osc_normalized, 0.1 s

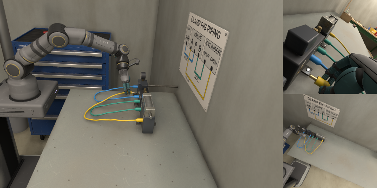R 590 -45 55, 20 -8 -98, -10 -99 6, 9, tips 12 27 104, 20 48 105, 5 48 105. Base. Camera 540 -991 571, 11 87 -48, 99 -8 9

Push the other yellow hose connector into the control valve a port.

[0.026, 0.001, 0.001, 0.000, 0.000, 0.000, 1.00, 0.000, 0.000, 0.000, 0.000, 0.000, 0.000, 0.000, 0.000, 0.000, 0.000, 0.000, 0.000]
